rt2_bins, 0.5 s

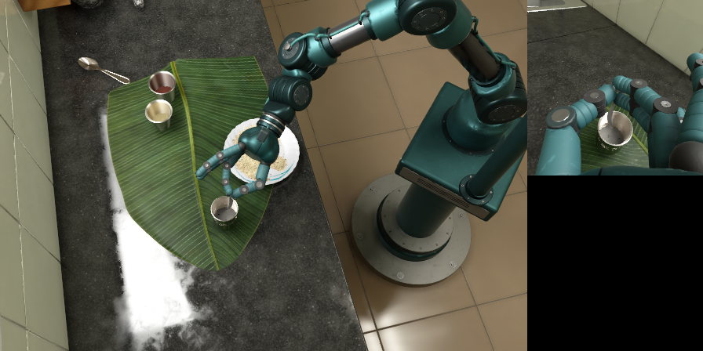R 417 614 1076, -2 97 -26, 98 7 21, 0, tips 0 -9 143, 35 77 145, 12 5 146, -12 5 146, -35 78 145. Camera 123 1014 2195, 21 -37 -90, -85 -52 2

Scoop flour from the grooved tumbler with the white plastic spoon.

0 130 130 95 127 133 128 255 128 128 128 128 128 128 128 128 128 128 128 128 128 128 128
